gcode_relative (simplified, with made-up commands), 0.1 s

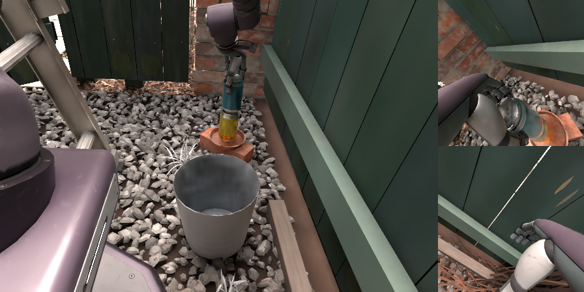R 456 -193 457, 0 0 -100, 100 0 0, 114, tips 15 -24 137, 21 109 141, 4 109 141, -13 110 136, -28 111 118. L 407 836 280, 0 0 -100, -47 -88 0, 60, tips 16 -3 140, 21 -78 140, 4 -77 140, -12 -72 136, -28 -74 121. Camera 276 -50 698, 9 80 -60, 100 -6 8

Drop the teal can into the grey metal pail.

T2 G91 G1 X-0.8 Y-2.9 Z8.3 A0.0 B0.0 C0.0 S45.1
